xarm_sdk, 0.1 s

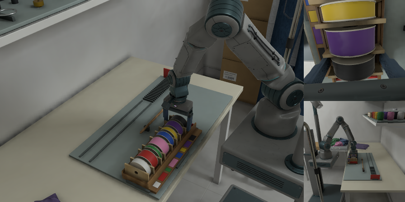R 405 132 71, 0 0 -100, 99 11 0, 96. Base. Camera -146 1001 897, 51 -65 -57, -79 -61 -2
arm.set_servo_cartesian([405.4, 132.3, 70.7, -180.0, -0.3, 96.0])
arm.set_gripper_position(739)
base.move(0.0, 0.0, 0.0)

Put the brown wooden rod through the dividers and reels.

arm.set_servo_cartesian([406.9, 128.9, 103.7, -180.0, -0.3, 96.0])
